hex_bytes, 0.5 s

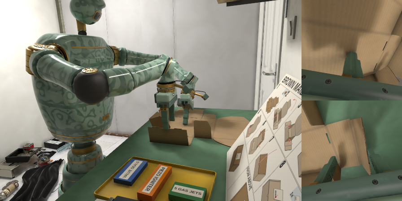R 54 265 749, 3 100 3, -36 4 -93, 73. L 142 333 926, -18 86 -47, -31 -51 -80, 0. Base. Camera 349, -1 23 97, 100 6 0

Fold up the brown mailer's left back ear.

8332DB8289809A0821EB68BD81952188E8097F7CC1800800800
